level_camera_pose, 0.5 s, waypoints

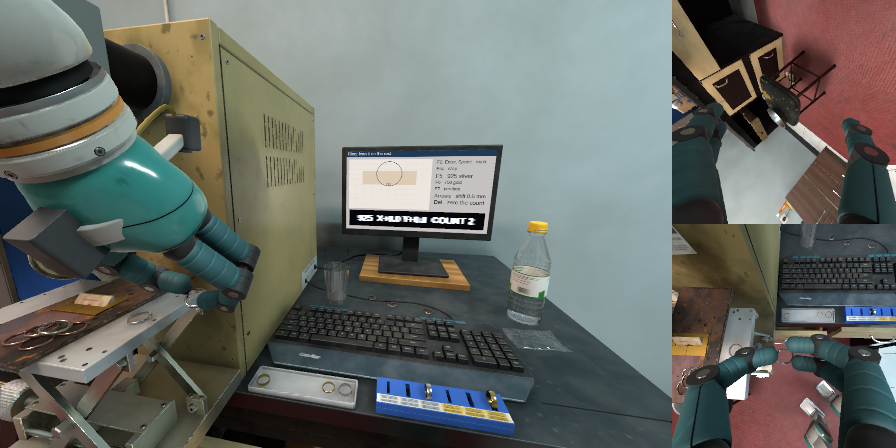R -123 108 217, 3 81 59, 99 4 -11, 10, tips 0 -15 129, 12 10 129, -12 15 131. L -252 459 -293, -42 57 71, -24 68 -69, 126, tips 0 75 145, 12 -74 147, -12 -74 147. Base. Head -36 12. Camera 1072, 0 21 98, 100 0 0
R469527304503581559599504489010t500500500i500500500m500500500 L437615177458557571476568431126t500500500i500500500m500500500 B500500500 E500500

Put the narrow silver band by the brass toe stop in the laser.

R441525298504564577600491503000t500502498m500495498
